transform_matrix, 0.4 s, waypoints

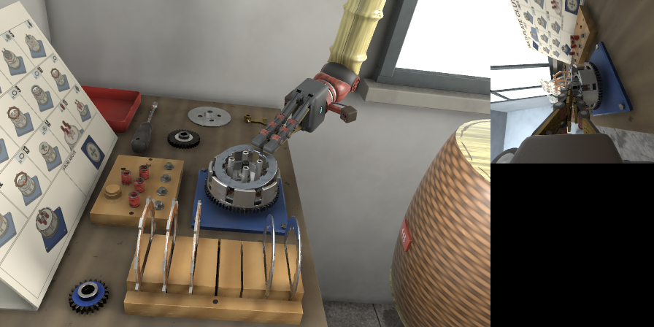R 475 -43 913, 41 88 -24, -10 -22 -97, 1. Base. Camera 432 551 1256, 11 -83 -55, -97 -20 12
matrix: 0.905 -0.103 0.413 0.475 -0.426 -0.218 0.878 -0.043 0.000 -0.970 -0.242 0.913; gripper: 0.001
base: 0.000 0.000 0.000

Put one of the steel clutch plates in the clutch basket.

matrix: 0.901 -0.103 0.421 0.474 -0.434 -0.224 0.873 -0.043 0.004 -0.969 -0.247 0.909; gripper: 0.000
